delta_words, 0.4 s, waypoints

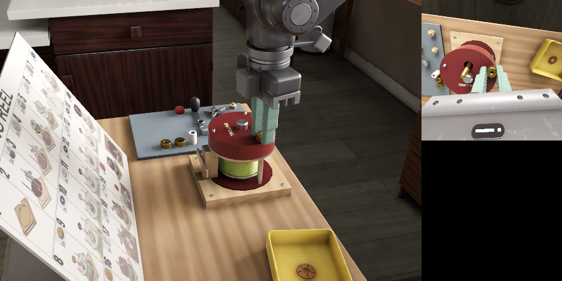R 88 392 654, 1 100 0, 44 0 -90, 18. Camera 515, 0 53 85, 100 -1 0

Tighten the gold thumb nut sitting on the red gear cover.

R down 1 tipaway 0 open 15
